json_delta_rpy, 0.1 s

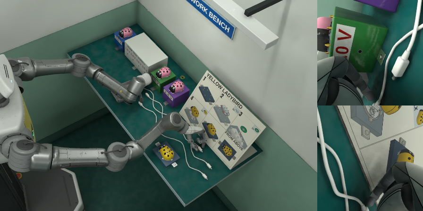R 903 -261 14, 14 -63 -77, 98 21 1, 10, tips 15 31 134, 16 69 135, 7 47 80, -11 43 71. L 745 241 14, -19 61 -77, -95 -30 0, 10, tips 15 -32 134, 16 -69 135, 7 -47 80, -11 -43 71. Base. Camera 277 -1080 1661, 25 55 -80, 94 -34 6

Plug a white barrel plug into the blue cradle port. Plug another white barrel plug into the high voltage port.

{"right": {"grip": 0.04, "thumb": {"thumb_x": 0.5, "thumb_y": 1.5, "thumb_z": 0.0}, "index": {"index_x": 0.5, "index_y": -1.5, "index_z": 0.0}}, "left": {"position": {"x": -0.5, "y": -0.2, "z": 0.0}, "grip": 0.05, "thumb": {"thumb_x": 0.5, "thumb_y": -1.6, "thumb_z": 0.0}, "index": {"index_x": 0.0, "index_y": 2.0, "index_z": -0.5}}}
